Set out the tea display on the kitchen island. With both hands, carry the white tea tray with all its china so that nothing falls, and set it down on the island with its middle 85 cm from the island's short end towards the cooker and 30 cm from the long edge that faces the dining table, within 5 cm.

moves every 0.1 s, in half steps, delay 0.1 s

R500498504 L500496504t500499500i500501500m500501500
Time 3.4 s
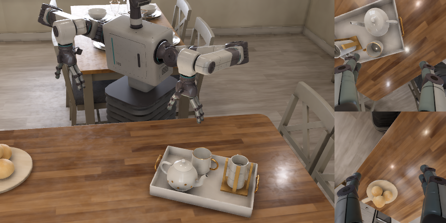C532 R402704620500600500583500445126t500425646i512574647m488574647e363661707 L529712579500600500417500555126t500575645i512426647m488426647e587674651

R504500502498500499500t500506500i500494500m500494500 L505496503499500502500t500494500i500506500m500506500
R512504500495500497500t500512500i500489500m500489500 L516496500498498504500t500488500i500512500m500512500e506500510
R523512495492500493500t500511500i500489500m500489500 L534498496496494507500t500489500i500511500m500511500e512492525
R535518490490500490500t500509499i500490499m500490499 L554498493493492512500t500491500i500511500m500511500e519498536
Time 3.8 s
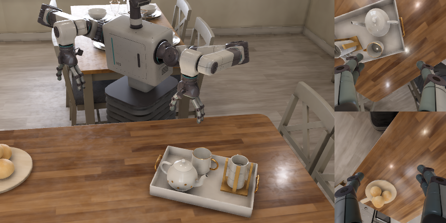C532 R405705619502600497583496445110t500436646i512563647m488563647e363662707 L533712578497600499416498554110t500564646i512437647m488437647e588673653

R550528484484502487500t500507500i500489500m500489500 L573498488490490518500t500493500i500511500m500511500e526506544
R562538479479502484500t500506500i500489500m500489500 L592502482490486522500t500494500i500511500m500511500
R570542477478502481500t500506500i500488500m500488500 L603508479489484524500t500494500i500511500m500511500
R573546474477502480500t500506500i500489500m500489500e491532491 L608514477489484524500t500494500i500511500m500511500
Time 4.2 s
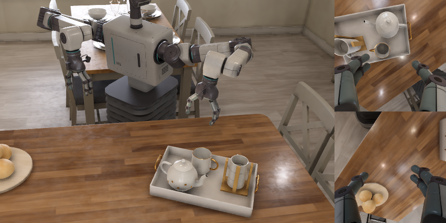C532 R418714614513598484581480445089t500444646i512550647m488550647e361667706 L551713573482598491412488546089t500556646i512450647m488450647e595675665

R573544474475502479500t500507500i500489500m500489500e496530486 L606518478489484524500t500493500i500511500m500511500
R572544473475500479500t500508500i500489500m500489500e497528489 L605520480487484525500t500492500i500511500m500511500
R573548474475500479500t500509500i500495500m500495500 L607524479487484525500t500491500i500505500m500505500
R573544474475502479500t500509500i500495500m500495500 L605522480489484524500t500491500i500505500m500505500
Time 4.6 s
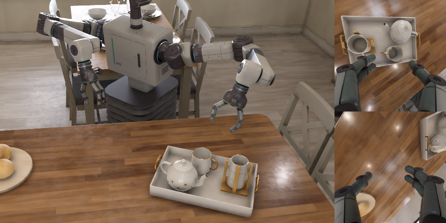C532 R435724607527590466576458450068t500453646i512538647m488538647e360673703 L574718568465591479411474537068t500547646i512462647m488462647e599679673

R575548475476502478500t500509500 L606524478489484524500t500491500
R574546472475502479500t500500499i500498500m500498500 L604524477487484525500t500500499i500502500m500502500
R574548472475502479500t500506499i500493499m500493499e520538472 L606524478487484525500t500494499i500507499m500507499
R573546474475502479500t500503500i500499500m500499500 L605524480488484526500t500497500i500501500m500501500
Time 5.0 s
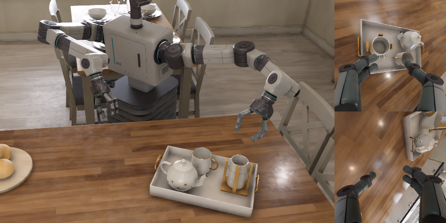C532 R452734600540578451567439458058t500459645i512534647m488534647e362682699 L597724562452581467413460529058t500541645i512466647m488466647e600687672

R573546474475502479500t500505500i500497500m500497500 L596530479488484526500t500495499i500503499m500503499
R574546472475502479500t500502500i500502500m500502500 L584538480487484523500t500498500i500498500m500498500
R574546472475500479500i500502500m500502500 L567550482487482523500i500498500m500498500
R573546474475500479500 L544564486488482526500
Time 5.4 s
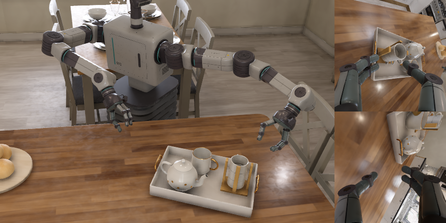C532 R469745593549561438557423470053t500464645i512534647m488534647e367698693 L616733556442567454419446523053t500536645i512466646m488466646e599696664

R570548472475502479500 L522576489489484524500
R566550470477502480500 L503588490487484523500
R555544471477502483500 L494586494489486519500
R543536476481502485500 L491576495493488517500
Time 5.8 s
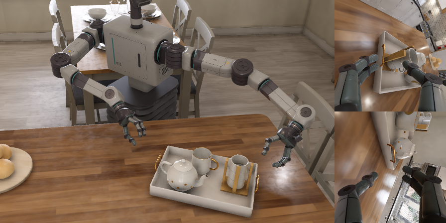C532 R483755586556543429545412483054t500464645i512535647m488535647e378727691 L618751553437552442427434519053t500536645i512466646m488466646e598705663

R526526482485502490500 L489554499495490513500
R514520487490500492500 L491534500495494509500
R506508494493500496500 L495516504498496504500
L495502504
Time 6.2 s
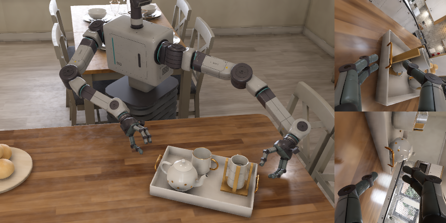C532 R488760582558534426540409489054t500464645i512535647m488535647e385739693 L617760552437545437432429518053t500536645i512466646m488466646e598709663

hold
R501496503
hold
hold
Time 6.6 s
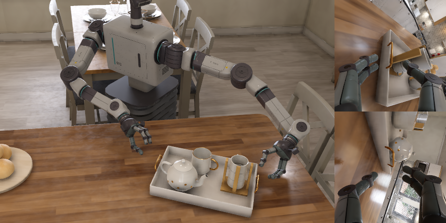C532 R488760582558534426540409490054t500464645i512535647m488535647e386740694 L617760552437546437431429518053t500536645i512466646m488466646e598709663

hold
R499494506 L496492507
L493490508
L495492509
R498496504
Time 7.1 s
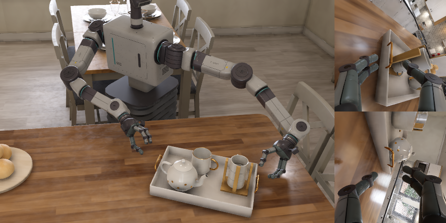C532 R488760582558534426540409490054t500464645i512535647m488535647e386739694 L617759552437546437431429518053t500536645i512466646m488466646e599708664

hold
hold
L491498500t500495500i500505500m500505500
L487502495
L479508488t500495500i500505500m500505500
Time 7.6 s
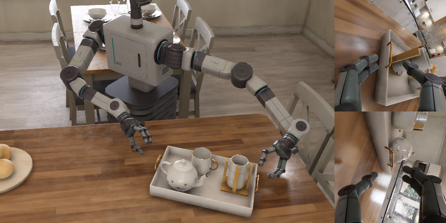C532 R488760582558534426540409490054t500464645i512535647m488535647e385739694 L616760552437546437431429518049t500534645i512468647m488468647e598708664

L473514483t500495500i500505500m500505500
L467518477t500495500i500505500m500505500
L466518475t500495500i500505500m500505500
L471516477t500495500i500505500m500505500
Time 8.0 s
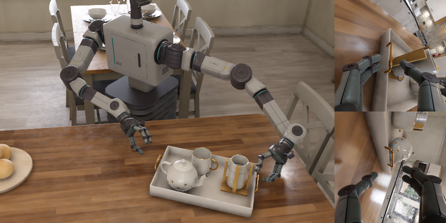C532 R488760582558534426540409490054t500464645i512535647m488535647e385739694 L610764547437546437432429518037t500528645i512473647m488473647e597709660

L476512482t500495500i500505500m500505500
L482504490t500495500i500505500m500505500
L487500495t500495500i500505500m500505500
L493498501t500495500i500505500m500505500
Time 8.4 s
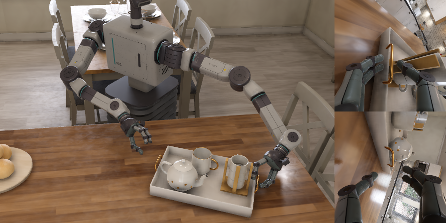C532 R488760582558534426540409490054t500464645i512535647m488535647e385739694 L606767543437546437431429518025t500522645i512479647m488479647e595709657

Lt500495500i500505500m500505500
Lt500495500i500505500m500499500
Lt500495500i500505500m500499500
Lt500495500i500505500
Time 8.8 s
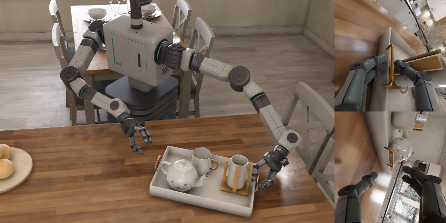C532 R488760582558534426540409490054t500464645i512535647m488535647e385739694 L606768542437546437431429518015t500516645i512485647m488481647e595709657

Lt500495500i500505500
Lt500495500i500505500
Lt500495500i500505500
Lt500495500i500505500
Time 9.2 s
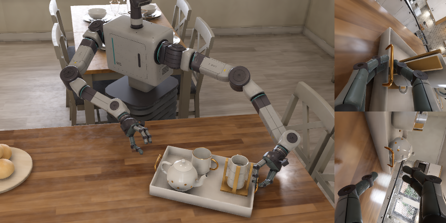C532 R488760582558534426540409490054t500464645i512535647m488535647e385739694 L606768542437546437431429518007t500510645i512491647m488481647e595709657

Lt500497499i500503499m500504499
Lt500490495i500508496m500510497
Lt500487492i500511494m500512495
Lt500485491i500511494m500514495
L497492505499500502500t500484491i500512494m500515495
Lt500482489i500514493m500517493
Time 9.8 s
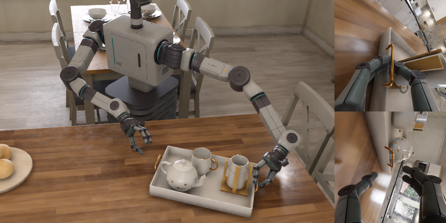C532 R488760582558534426540409490054t500464645i512535647m488535647e385739694 L606768542437546437431430518001t500506644i512494646m488482646e595709657

Lt500480488i500516492m500519493
Lt500479487m500520492
hold
L495492509
L491492509
L485492506500502504500e494494490
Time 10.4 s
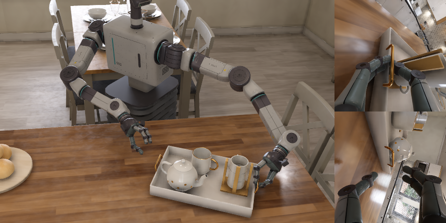C532 R488760582558534426540409490054t500464645i512535647m488535647e385739694 L606768542438546437430430517000t500505644i512495645m488482646e596709658

L477490504500504504500e493490487
L471490502e496492491
R498496504 L467492502500504504500e496496491
L466492504500506504500e494498490
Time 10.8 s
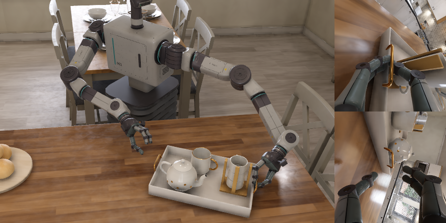C532 R488760582558534426540409490054t500464645i512535647m488535647e385740694 L604768542437547438430431518000t500505644i512494646m488481646e596707658

L469492503t500481488i500517491m500522492e494496485
R498498504 L482492504e493498487
Le494500485
L490492506
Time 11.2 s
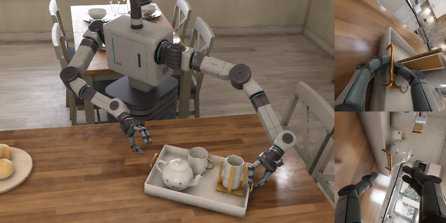C532 R488760582558534426540409490054t500464645i512535647m488535647e385739694 L601768541436547439430431519000t500505644i512494646m488482646e596706658

hold
R498496504
R502496501t500505500i500495500m500495500 L493492505
R506498497
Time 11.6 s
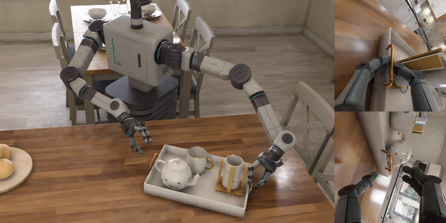C532 R488760582558534426540409490052t500465645i512534647m488534647e386739694 L600768541436547439431431519000t500505644i512494646m488482646e596706658

R514502492501502498500t500505500i500495500m500495500
R522508485t500505500i500495500m500495500
R527510476t500505500i500495500m500495500
R529510472t500505500i500495500m500495500
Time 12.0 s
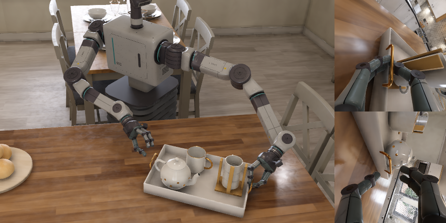C532 R493762578558534426539409489039t500471645i512528647m488528647e393740692 L600768541436547439431431520000t500505644i512494646m488482646e596706658

R526510473t500505500i500495500m500495500
R524508477t500505500i500495500m500495500
R516504484t500505500i500495500m500495500
R509502491t500505500i500495500m500495500
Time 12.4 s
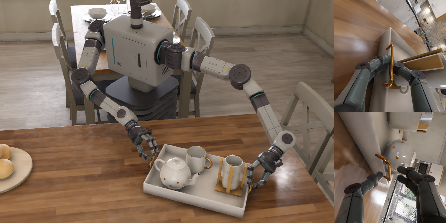C532 R498764572558534426539409489027t500477645i512522647m488522647e402739690 L600768541436546439431431520000t500505644i512494646m488482646e596706658

R505500496t500505500i500495500m500495500
R503500499t500504500i500495500m500495500
R502498501t500504500i500495500m500495500
R501498503t500504500i500495500m500495500
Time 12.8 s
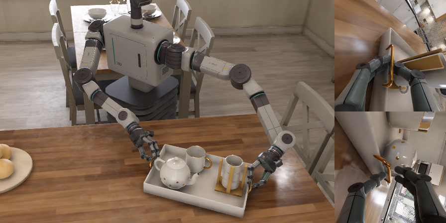C532 R499765571558534426539409489016t500483645i512516647m488516647e404739689 L600768541436546439431431520000t500505644i512494646m488482646e596706658

R501496503t500504500i500495500m500495500
R501496503t500505500i500495500m500495500
Rt500505500i500495500m500495500 L496492507
Rt500505500i500495500m500495500
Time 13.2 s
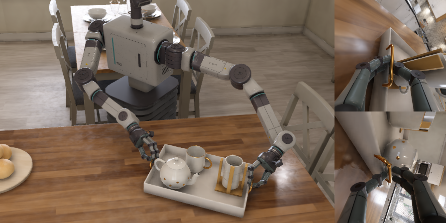C532 R499765570557534425539409488007t500486646i512510647m488510647e405739689 L600768541436547439431431520000t500505644i512494646m488482646e596706658

Rt500506500i500495500m500495500
Rt500507499i500495500m500499500
Rt500508499
Rt500512495i500493497m500490496 Lt500482489m500522491
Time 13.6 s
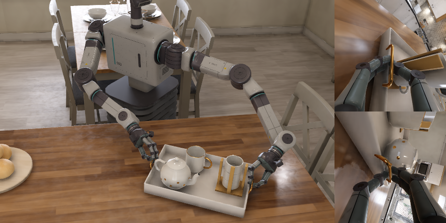C532 R499765570557534425539409488001t500489647i512505647m488509648e405739689 L600768541436547439431431519000t500505644i512494646m488482646e596706658

Rt500517491i500489494m500484493
hold
Rt500518489i500491494m500484492
Ri500492496
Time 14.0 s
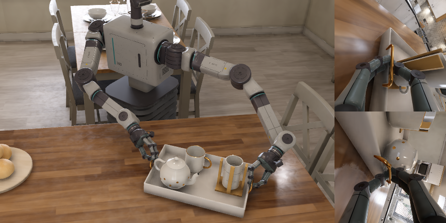C532 R499765570557534425539409489000t500491646i512501645m488508647e405739689 L600768541436546439431431520000t500505644i512494646m488482646e596706658

hold
Rt500521488i500492496m500483492
Rt500523487i500490495m500481491
Rt500526485i500489494m500480490
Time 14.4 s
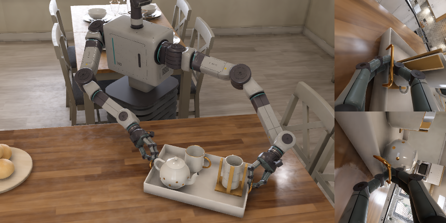C532 R499765570558534425539409489000t500490645i512500644m488507646e405739689 L600768541436546439431431520000t500505644i512494646m488482646e596706658

hold
R497494505
R496492507m500479490
hold
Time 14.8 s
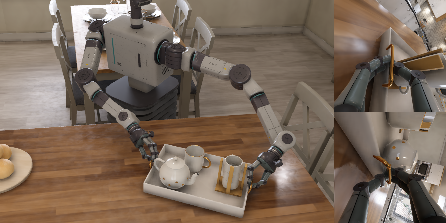C532 R499766570558534425539409489000t500491645i512500644m488507646e405739689 L600768541436546439431431520000t500505644i512495646m488482646e596706658

hold
R497488505 L498486508
R498482504 L498480508
R500470504 L498468508
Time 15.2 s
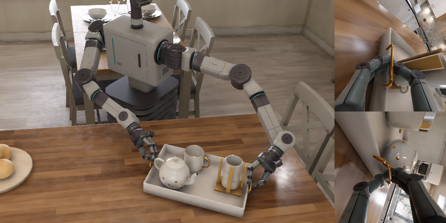C532 R499765570557534425539409489000t500491645i512499644m488506646e405739689 L600767541436547439431430519000t500505644i512494646m488482646e596706658

R501460507i500491496 L498456508
R501456507 L497450510
R501460507e501468487 L499448511
R501466507i500489493m500481491e502472488 L498458508
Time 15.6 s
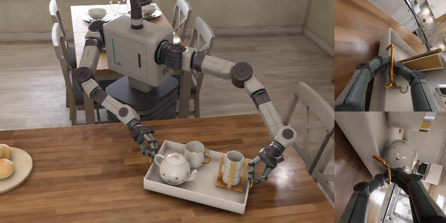C532 R499758570557534425539409489000t500491645i512498644m488506646e403734687 L600760541436547439431431519000t500505644i512494646m488482646e598705661

R499476506e505480491 L498472508
R500484504e508488493
Re510492494 L498488508
hold
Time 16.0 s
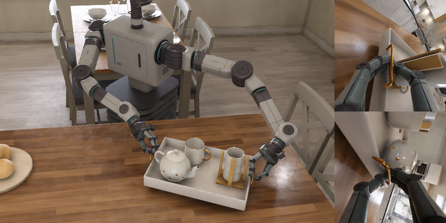C532 R500756570558534425539409489000t500491645i512497643m488505646e402733687 L600758541436547439431431519000t500505644i512494646m488482646e598704662

R496492507
Rm500483491
R491492509 L492486510
R484488512 L486484513
R475484516 L475482516
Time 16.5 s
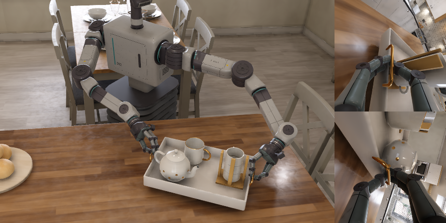C532 R499756570558533425539409489000t500491645i512497643m488505646e400733687 L599757541436547439431431519000t500505644i512494646m488482646e598704663

R466482520t500526484 L467480523
R454480525 L455476528
R444478531 L446476532
R435480535t500525485e436486513 L435478535
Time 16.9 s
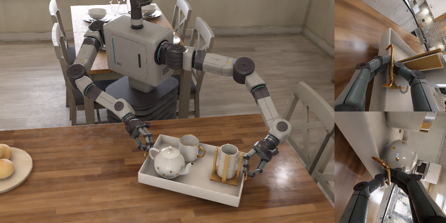C532 R491753574558533425539409489000t500491645i512497642m488505646e389733689 L591755545436547439431431519000t500505644i512494646m488482646e601702672

R428482536e431484517 L429480538t500482490i500518490
R423486537e430486523 L426482539
R420488538e430488528 L423486540
R418492542e429488534 L421490541
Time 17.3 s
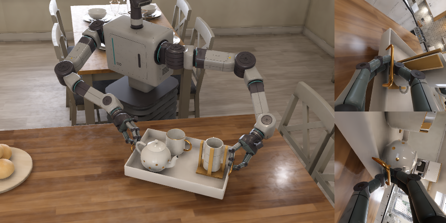C532 R476751581557533425539408489000t500491645i512496642m488505646e373731695 L575753552436547439431430519000t500505644i512494646m488482646e603700682

R415494542e431486538 L420492543
R415496542t500525485e434484541 L419492544
R416496541m500483491e438482542 L420494543
R419498540e442482543 L421496541
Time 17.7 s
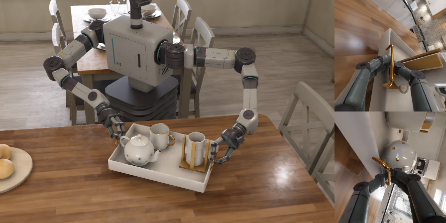C532 R458752589558533425539408489000t500492645i512496642m488504645e358730706 L558753560436546439431430519000t500505644i512494646m488482646e604698689

R423498537e446480544 L424498538
R427504538e454482543 L431504538
R433510534e462488541 L438508534
R438514530e468492537 L442512530
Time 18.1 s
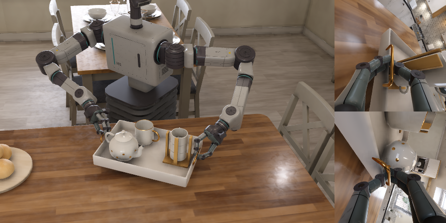C532 R442754596558533425539408489000t500492645i512497642m488504645e347728716 L541755567436547439431430519000t500506644i512494646m488482646e604698691

R444520527e475498534 L448518528
R458524523e484502525 L460522524
R466526520e488506521 L469524519
R473524517e494508515 L478524515
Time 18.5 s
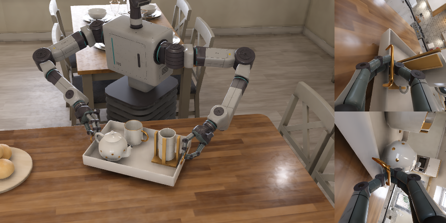C532 R431759601558533425539408489000t500492645i512497642m488504645e342729724 L531761572436546439431430519000t500506644i512494646m488482646e604702691

R480520512e497510510 L484520512
R485516510e500508504 L490516510
R491514509e502506501 L496510507
R494508506e504504497 L499506506
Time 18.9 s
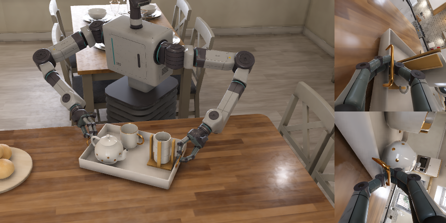C532 R428765602558533426539408489000t500492645i512497642m488504645e342732726 L527766574436546439431430519000t500506644i512494646m488482646e604706690

R497504505e505502496 L502504505
R498504504502502501500e505502496 L503500504
R496504503m500482491e503500495 L503500504
Rt500521487i500489494e502498496
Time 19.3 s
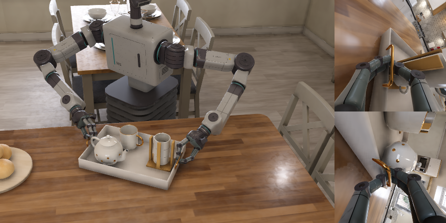C532 R428766603558533425539408489000t500495643i512498643m488504645e343733726 L527768574436546438431430520000t500506644i512495645m488482646e604708690

hold
hold
R495502504
R495504504t500516491i500491495m500488494 L504502502t500485492i500512494m500516494
R495502504t500505497i500497498m500496498 L504500502t500495497i500504498m500505498
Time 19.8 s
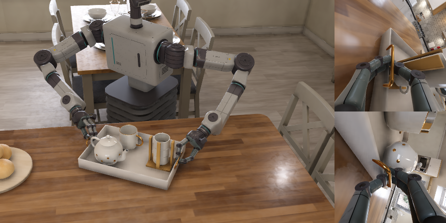C532 R428767602558533425539408489000t500496643i512498643m488503645e343733726 L527768574436546438431430520000t500506645i512495645m488483645e604708690

R495498504t500499500i500501500m500501500 L503498504t500501500i500499500m500499500
R494496503t500499500m500501500 L505494503i500499500m500498500
R494494503t500499500i500501500m500502500 L508490502t500501500i500498500m500497500
R491494504t500499499i500502500m500502499 L508490502t500501499i500498499m500497500
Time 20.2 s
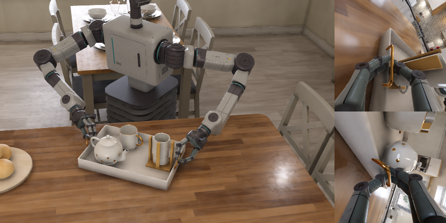C532 R427766602557534425539409489000t500492645i512499643m488505646e342732726 L527767574435545439432429520006t500509646i512492646m488481645e604707690

R487494507t500496499i500509501m500507499 L511490501t500506499i500493499m500494500
R484492509t500488500i500516503m500514500 L516486500t500515499i500485500m500488501
R476490510t500481500i500521503m500519501 L521482500t500521499i500481501m500485501
R465480513t500478499i500520502m500516501 L527466497t500516500i500486501m500489501
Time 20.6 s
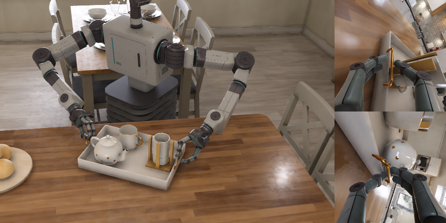C532 R424764603557534425539409489020t500479645i512514645m488518646e340730728 L530764573435545439432429520032t500524645i512479646m488471646e604705691

R455472516t500490500 L536452492t500506500m500496500
R448458520t500499500 L539436492t500499500m500501500
R445446518t500503501i500503500 L542426491m500503500
R455442516 L535428494m500504500
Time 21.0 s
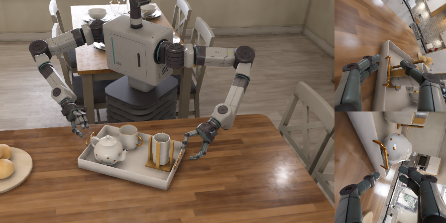C532 R413756607557534425539409488040t500470645i512527646m488527646e334718733 L538752571435546439432429520043t500530645i512472646m488467647e604697693

R465446513i500501500 L525436496m500504500
R475458509t500501500 L518450496m500504500
R485472506 L510466499
R493486505 L504482502
